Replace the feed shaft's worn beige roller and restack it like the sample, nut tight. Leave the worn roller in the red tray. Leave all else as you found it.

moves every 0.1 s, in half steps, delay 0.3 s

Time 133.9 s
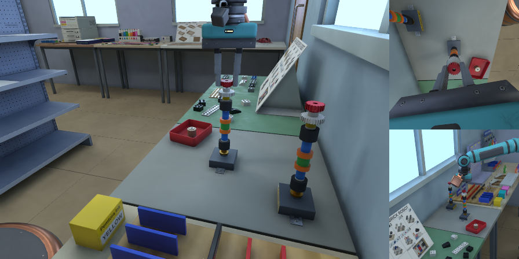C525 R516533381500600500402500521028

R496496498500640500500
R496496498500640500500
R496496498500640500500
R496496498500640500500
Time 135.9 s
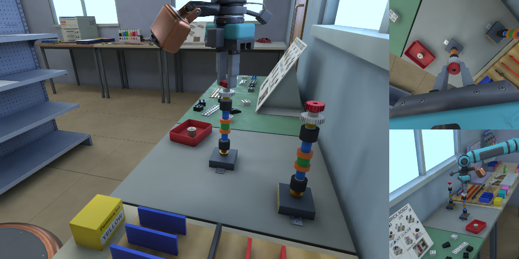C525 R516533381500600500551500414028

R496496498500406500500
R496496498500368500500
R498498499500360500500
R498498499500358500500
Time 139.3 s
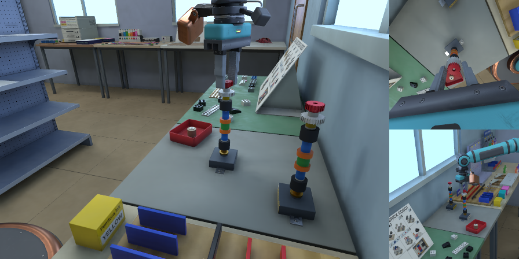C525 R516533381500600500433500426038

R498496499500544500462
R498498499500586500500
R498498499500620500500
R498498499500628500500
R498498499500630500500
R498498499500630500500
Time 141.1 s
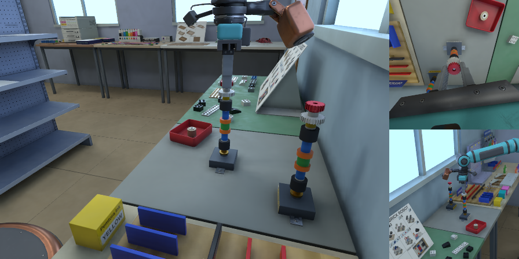C525 R516533381500600500517500599029

R498498499500638500500
R496498500500636500500
R498498499500638500500
R498498499500638500500
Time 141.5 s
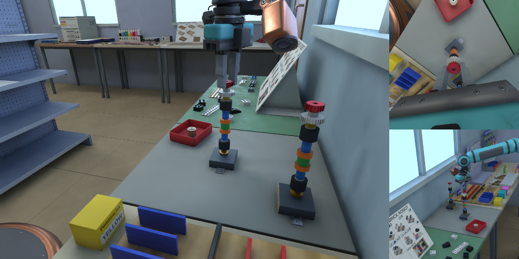C525 R517533381500600500580500560029

R498498499500636500500
R498496499502632501500
R500496500502594501500
hold
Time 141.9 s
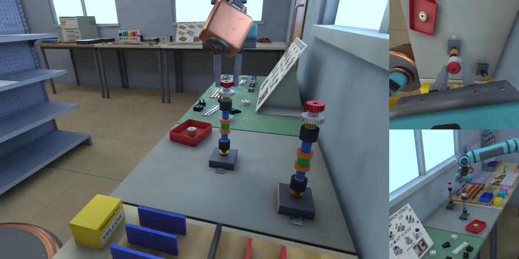C525 R516533381500600500599500488029

R498496499500522500500
hold
hold
R499496497501522498500
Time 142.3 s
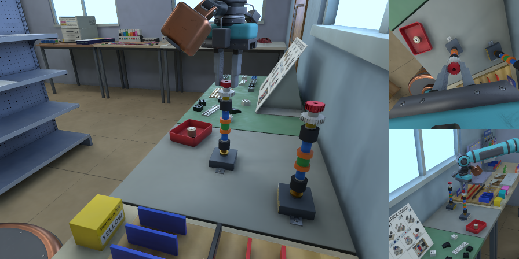C525 R516533381500600500583500444028

R499496497501536498500
R499496497500536500500
hold
hold
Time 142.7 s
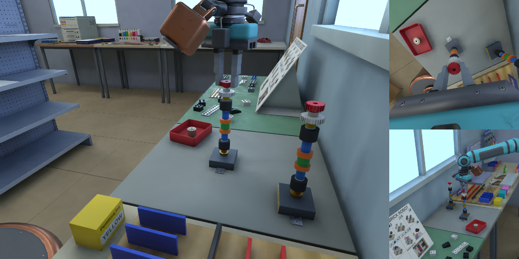C525 R516533381500600500580500440028

hold
R500498500501506498540
R500498500501506498540
R498498499501504498538
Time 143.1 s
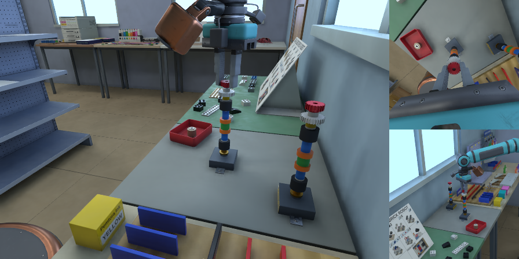C525 R516533381500600500573500432027

R496496498500502500500
R496492498
R498476499
R498456499
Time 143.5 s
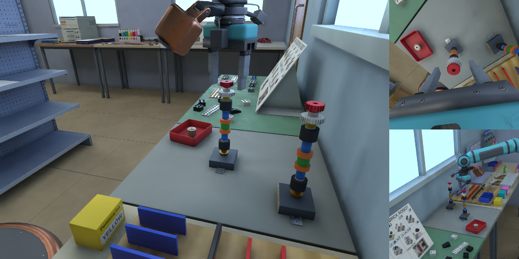C525 R517534381500600500572500430070

R498424499
R496404498
R496404498
R496422498
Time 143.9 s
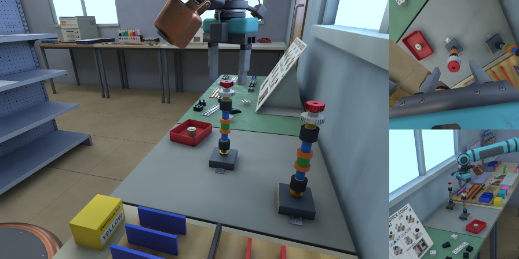C525 R517529381500600500571500430070

R498454499
R498478499
hold
hold
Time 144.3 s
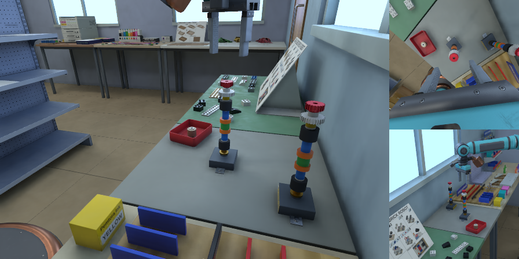C525 R516516381500600500571500430070

hold
hold
hold
hold
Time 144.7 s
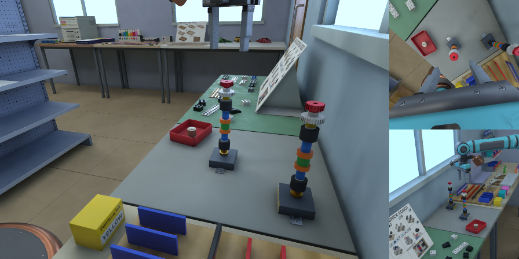C525 R517513381500600500571500430070

hold
hold
hold
hold
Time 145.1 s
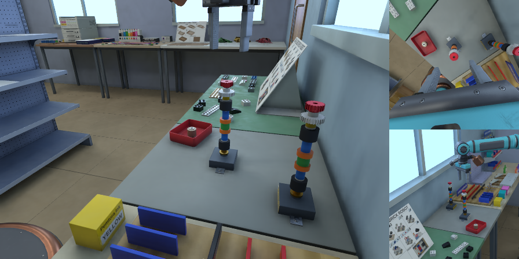C525 R517513381500600500571500430070

done
